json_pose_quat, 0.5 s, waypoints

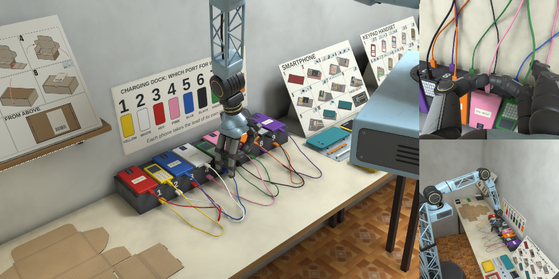R 661 -258 71, -6 -16 -98, 21 96 -17, 0, tips 0 -11 159, 30 94 177, 0 7 162, -30 94 177. Base. Camera 17 808 822, 52 -71 -48, -83 -55 -8
{"arm": {"position": [0.661, -0.258, 0.071], "rotation": [0.023, -0.110, -0.990, 0.085], "gripper": 0.000, "thumb": [0.000, -0.011, 0.159], "index": [0.030, 0.094, 0.177], "middle": [0.000, 0.007, 0.162], "ring": [-0.030, 0.094, 0.177]}, "base": [0.000, 0.000, 0.000]}

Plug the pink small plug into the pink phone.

{"arm": {"position": [0.663, -0.259, 0.072], "thumb": [0.000, -0.002, 0.154], "index": [0.030, 0.095, 0.176], "middle": [0.000, -0.007, 0.153], "ring": [-0.030, 0.095, 0.176]}}
